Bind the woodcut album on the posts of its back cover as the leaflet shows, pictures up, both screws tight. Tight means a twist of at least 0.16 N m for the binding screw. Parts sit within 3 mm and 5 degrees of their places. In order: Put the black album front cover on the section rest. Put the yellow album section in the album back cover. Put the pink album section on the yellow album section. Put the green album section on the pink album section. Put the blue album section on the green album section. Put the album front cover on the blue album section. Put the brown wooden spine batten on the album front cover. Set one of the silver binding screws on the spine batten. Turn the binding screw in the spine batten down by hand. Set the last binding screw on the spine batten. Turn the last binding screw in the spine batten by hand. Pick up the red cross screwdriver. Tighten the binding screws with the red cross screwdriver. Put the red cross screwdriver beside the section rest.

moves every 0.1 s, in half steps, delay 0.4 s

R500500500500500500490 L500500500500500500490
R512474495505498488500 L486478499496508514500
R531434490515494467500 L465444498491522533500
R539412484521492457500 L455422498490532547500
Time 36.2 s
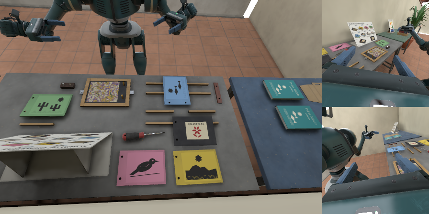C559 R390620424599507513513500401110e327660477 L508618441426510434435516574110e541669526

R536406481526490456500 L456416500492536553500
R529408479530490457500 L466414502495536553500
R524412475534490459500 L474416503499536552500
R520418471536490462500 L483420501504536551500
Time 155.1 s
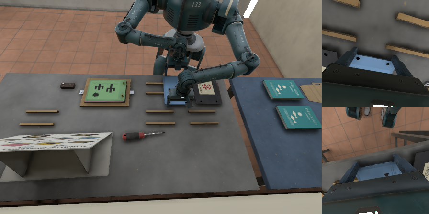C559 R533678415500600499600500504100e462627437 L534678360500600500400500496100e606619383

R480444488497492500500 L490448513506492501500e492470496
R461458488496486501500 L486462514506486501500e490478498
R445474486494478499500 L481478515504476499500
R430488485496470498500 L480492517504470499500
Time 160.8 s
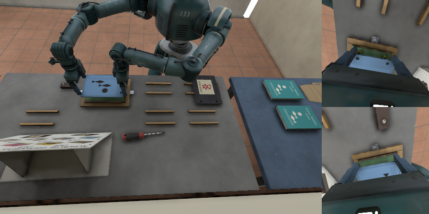C559 R409666378501600499496501600101e415614452 L465666381501600500504500400101e538614366

R517510499 L490506498
R517506499 L489502499
hold
hold
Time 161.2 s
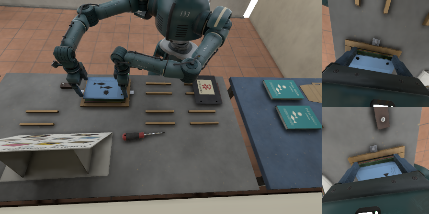C559 R409671379502600499496501600101e414617454 L465671381502600499503499400100e538617366

R517504499 L489500499
R517506499 L490504498
R517510499 L490508498
R516514497 L489510499
R516514497 L489508499
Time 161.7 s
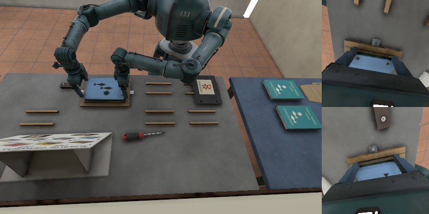C559 R409672379502600499496501600101e414618454 L465672381502600499503499400100e538618366

R516510500 L489504499
hold
hold
hold
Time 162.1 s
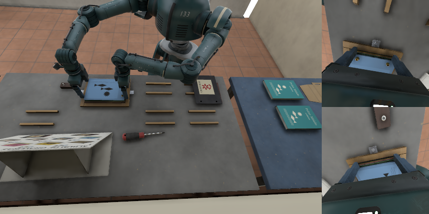C559 R409674379502600499496501600101e414619454 L465674381502600499503499400100e538619366

R514500499 L493500498
R510500497 L496500498
R505500496 L502500499
R499498498 L507498499
R492490499 L511492501
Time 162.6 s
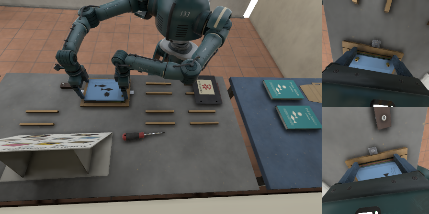C559 R409675379502600499497501600101e414619454 L465674381501600500503500400100e538620366

R490480500 L510482500
R498464501500502500500 L509468498500502500500
R508454506500506500500 L512458493500506500500
R524458517500518500500 L523462478500518500500
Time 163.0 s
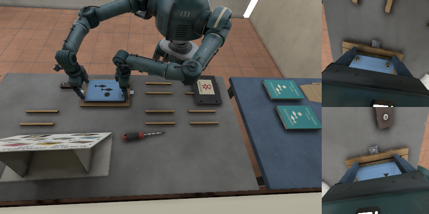C559 R409675378503600499495501600100e415619453 L466674381500600499504499400100e540620365

R543470530503532500500e484486528 L541472461500532500500e541478477
R563484539503544500500 L553486448502544499500
R578494545500552500500 L560496440502552499500
R588500547500556500500 L558498439502554499500
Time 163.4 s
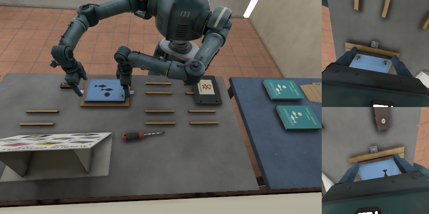C559 R409668379504600499497501600100e414617454 L468668381499600499503499400100e542617363

R595500546502556499500 L551498440502556499500
R602502543503556500500 L545500442500556500500
R606502540503556500500e504502492 L542500444500556500500
R612500535502556499500e508500481 L538500448500556500500
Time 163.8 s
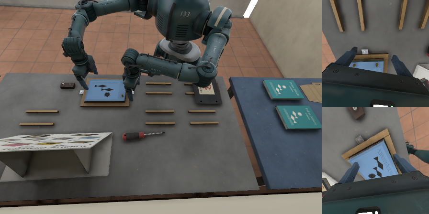C559 R421664386503600498527501596100e411616461 L478664370499600500472500404100e553614358

R615500532502556499500 L533498452500556500500
R621500527502556499500 L527500457502556499500
R624500522500556500500 L524498462502556499500
R625500516500556500500 L522500467500556500500
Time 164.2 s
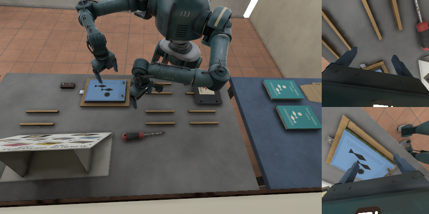C559 R443664395501600498564500577100e410617463 L489664357499600501436500423100e564614355

R627500512499556498500 L521500472500554500500
R629500505499556498500 L518500480500556500500e514494499
R629500500500556497500 L516498484501556502500e514492499
R624500494500554500500 L515498490501554502500e517494499
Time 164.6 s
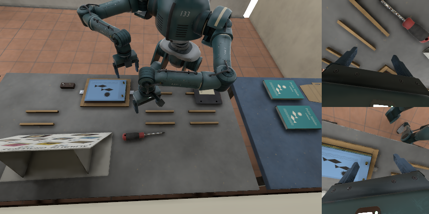C559 R469664401501600498590500544100e415618453 L494664348500600502410501456100e570614354

R616500490500550500500e592500427 L515500496500548500500
R588498490499538498500 L510500500500536500500
R556498493499524498500 L507498502500524500500
R526500497499512498500 L503500503500512500500
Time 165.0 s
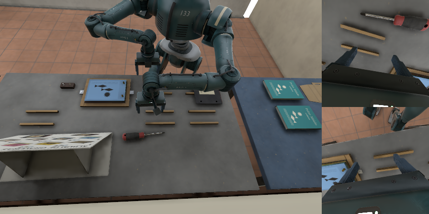C559 R496664402500600498600500504100e429620435 L498664343500600502400500496100e573613353

L500500500500504500500
hold
L500500500
B499500501
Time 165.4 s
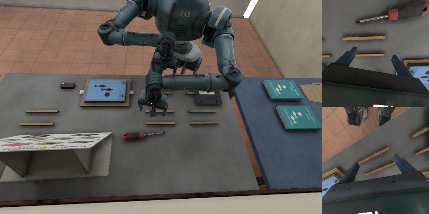C559 R516664400499600498597500476100e445620423 L501664343500600502403500524100e575613353

B494504506
B485511515
B474518526
B465524536
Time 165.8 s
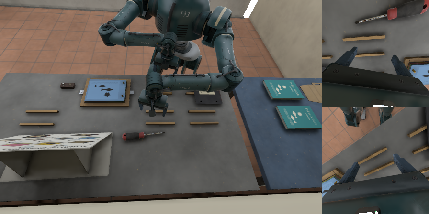C559 R517664400500600498597500474100e446620422 L501664343500600502404500526100e575613353

B458528543
B454530546
B454530547
B457529545
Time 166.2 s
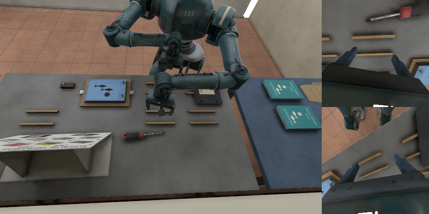C559 R523664401500600498597499477100e454620422 L509664344500600502403500523100e587613358

B462526540
B469521532
B479514522
B490507510
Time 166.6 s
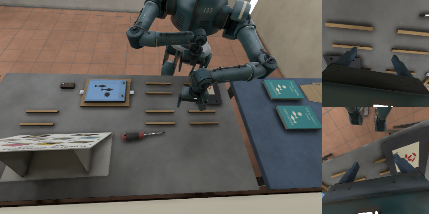C559 R556664411500600498600500492100e482620421 L551664352500600502400499509100e622613376

hold
hold
hold
hold
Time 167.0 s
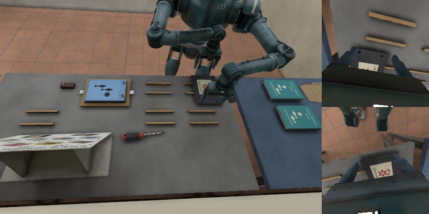C559 R577664421500600497600500501100e503620423 L578663361499600502400499499100e646613392

hold
hold
R501516502 L501516502
R504532502500498500500 L504532502500498500500
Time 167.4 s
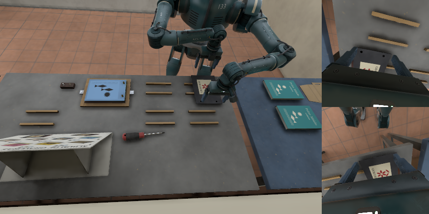C559 R577664421501600498600500502100e503620423 L578664361500600502400500498100e647613392

R503550500 L506550501
R501558502500498500500 L503558500
R502550499 L501552502
R501534494 L499536506
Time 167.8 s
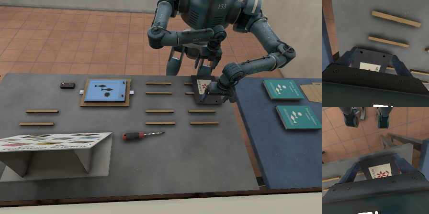C559 R578666421501600498600499502100e503621423 L578666362499600502400500498100e647613392

R501518492 L500518510
R500508487 L500508513
R500502487 L500502513
R501500489 L499500511502500499500
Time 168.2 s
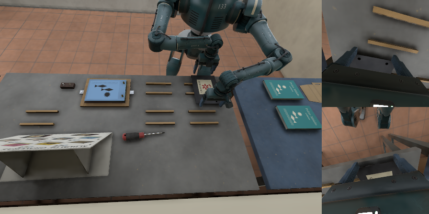C559 R578676421501600498600500503100e503627424 L579676362499600502400500497100e648619393

R500500487 L497502513
hold
hold
R500498487 L497500513
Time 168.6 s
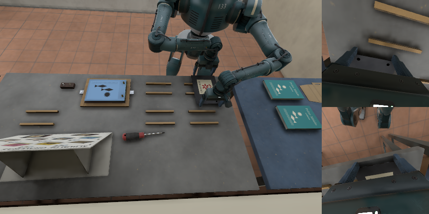C559 R578678419501600499600500504100e503628425 L579678363499600501400499497100e649620393

R500492487 L497496513
R500480487 L497484513
R500468487 L496472514
R498452488 L495456512
R495442488496498501500 L495446512504498499500
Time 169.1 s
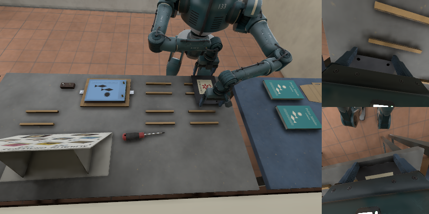C559 R578679419501600500600500503100e504628425 L579678363500600501400500497100e649620393

R479444487496494501500 L489446512504494499500e491468495
R457454486496488501500 L479458512506488501500
R432472483496480498500 L468476511506480501500
R414486480496472498500 L462490511506472501500
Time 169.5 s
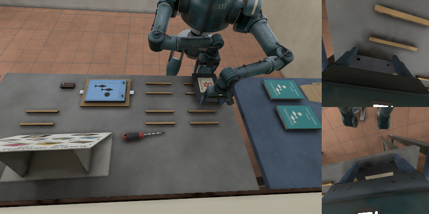C559 R578673419501600500600499503100e504625424 L579672363500600500400500497100e649618393

R404492478496470498500 L456496513504470502500
R401494478497470500500 L455498514504470502500
R403496476497470500500 L453498515504470502500
R403496476496468498500 L452498517503470503500
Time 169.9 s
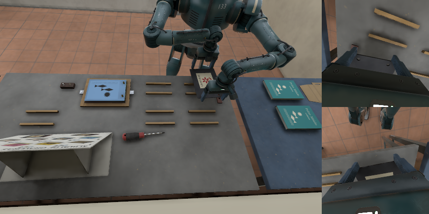C559 R570664419500600500599500513100e496621425 L576663363500600500401500487100e646613392

R404496475496470498500e423488558 L450498518503470503500
R406496474497470497500e430486560 L450498518503470503500
R407494473497468497500 L450498521503468503500
R408494470496468498500 L448498522503468503500
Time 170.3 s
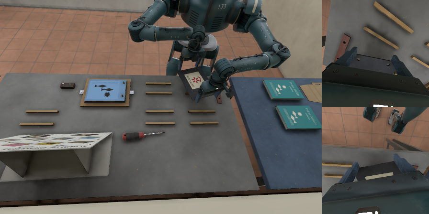C559 R549663416500600500593500536101e477620434 L568663364500600501407501464100e638613391

R411496470497468500500 L445496522503470503500
R412496469499470498500 L444496523503470503500
R414496467497470497500 L444496526501470502500
R414496467497468497500 L442498527500468503500
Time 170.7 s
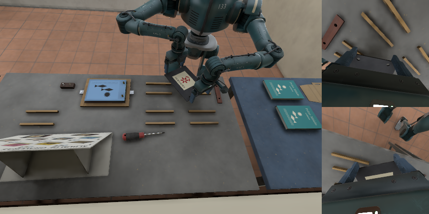C559 R528663412501600500582499557101e462618447 L559662366500600501418500443100e631613390

R415496466497468500500 L439496527501468504500e457494507
R418496464497468500500 L439496527503468503500
R421498464497468497500 L438496528503468503500
R424498464497470497500 L436500529501470504500
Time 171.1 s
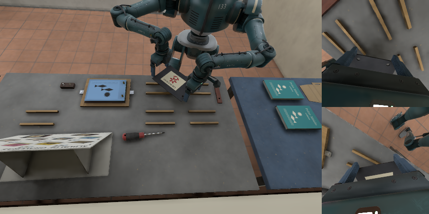C559 R508662407501600500567499574101e454617458 L550662370500600501433501426100e622613391

R428496463499470498500 L436496529501470504500
R435496465499472498500 L439496527501472504500
R454496473497478497500 L451496522501480504500
R473496480497486497500 L464496516501486504500
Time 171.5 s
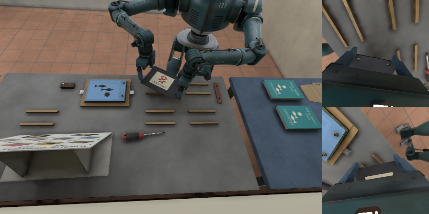C559 R488662400501600500547499588101e450615465 L538662375500600501453501412100e611612393

R491496489 L478498511
hold
R507498496 L491498505
hold
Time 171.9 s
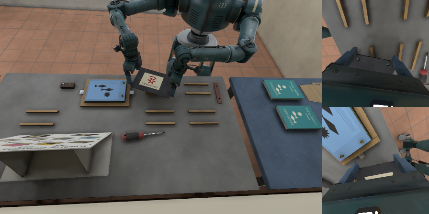C559 R473662394502600500528499596101e450615465 L528662379499600500471500404100e602612396

hold
B500498501
B500495502
B500492503
B500489504
B500486506
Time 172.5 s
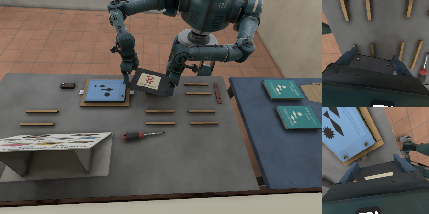C559 R471662393502600500526499597101e450615465 L526661380499600500474500403100e600612397

B500482508
B500479509
B500477509
B500475510
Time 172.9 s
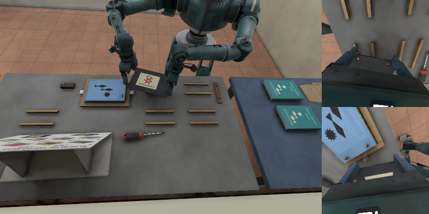C559 R469662393502600500525499597101e447615464 L524661380499600500475500403100e598612398

B501472512
B501469513
B500468514
B500466515
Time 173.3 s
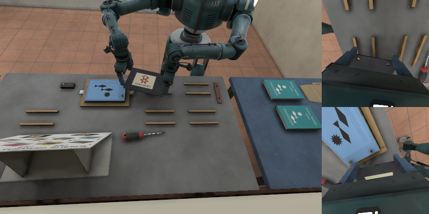C559 R463662393502600500522499597101e440615463 L519661381499600500478500403100e592612400

B500464515
R509498498499500498500 B500463515
B500462516
B501461517
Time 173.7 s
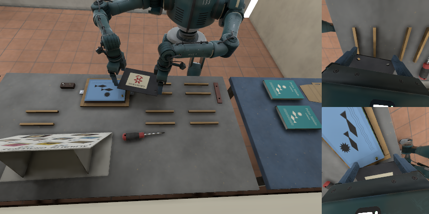C559 R455662391502600500518499598101e429615461 L510662382499600500481500402100e583612404

B501461517
B500461516
B500460516
B500460517
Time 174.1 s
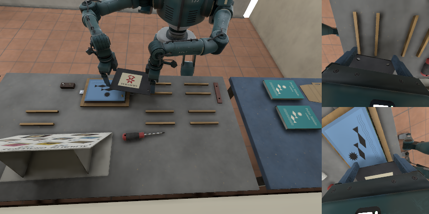C559 R444662390501600500514499599101e415615458 L500661383499600500486500401100e572612408

B501461517
B501462516
B500464515
B500465515
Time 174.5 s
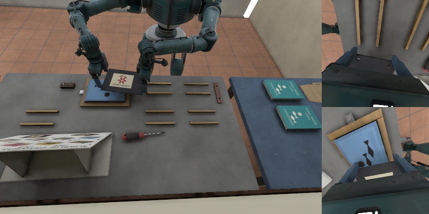C559 R433662387501600500509499600101e400615454 L490661384499600500491500400100e560612412

B500467514
B500468513
B500470513
B500472512
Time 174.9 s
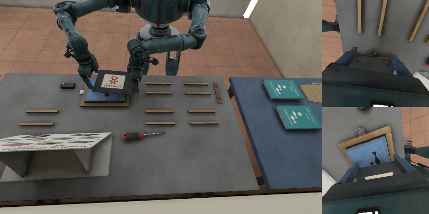C559 R422662384501600501504499600101e387615450 L479662383499600500496500400100e548612415

B500475510
B500478509
B501481508
B500484507
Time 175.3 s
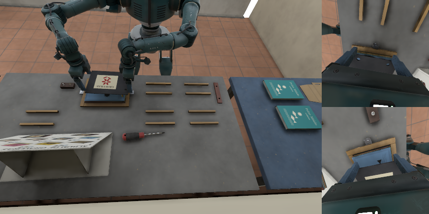C559 R414662382501600501500499600101e375615445 L470661383499600500500500400100e538612418

B500487506
B500490505
B500493503
B500496501
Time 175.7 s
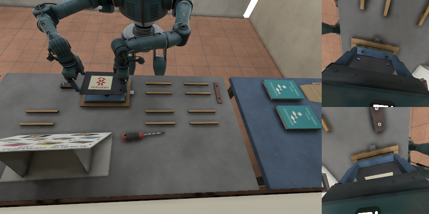C559 R407662379501600501497499600101e367615442 L464661382499600500503500400100e530612419

hold
hold
hold
R516506500 L497506503
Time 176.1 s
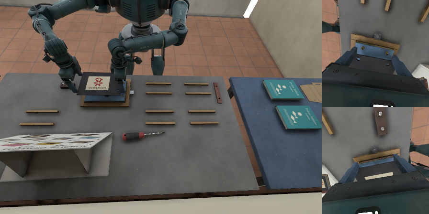C559 R405662378501600501496499600101e364615440 L461662382499600500504500400100e527612420

R523514499499500498500 L503516503
R530524501 L508530504501500504500
R531530500499500498500 L508536504499502506500
R527528501499500498500 L503532503
